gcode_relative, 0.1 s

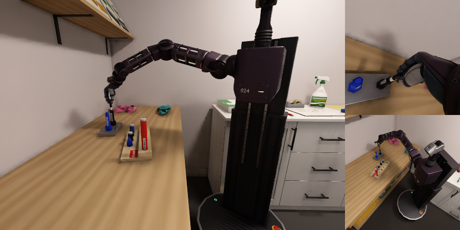R 347 -706 967, 0 -1 -100, 11 -99 1, 6, tips 14 28 105, 20 48 106, 5 47 105, -8 34 52, -18 34 47. Base. Camera 873 139 1146, -77 -58 -27, -60 80 0

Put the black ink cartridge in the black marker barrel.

G91 G1 X-0.1 Y0.3 Z-9.5 A0.3 B-0.3 C0.0 S0.0
